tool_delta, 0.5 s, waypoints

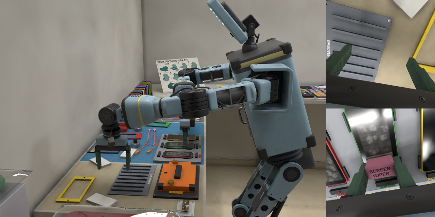R 99 593 1529, 1 100 0, 12 0 99, 45. L -200 549 1160, -1 100 0, -99 -1 11, 101. Base. Camera 1486, -1 27 96, 100 2 0

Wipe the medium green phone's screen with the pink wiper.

R571501503500500500490 L500501501500500500500 B500500500
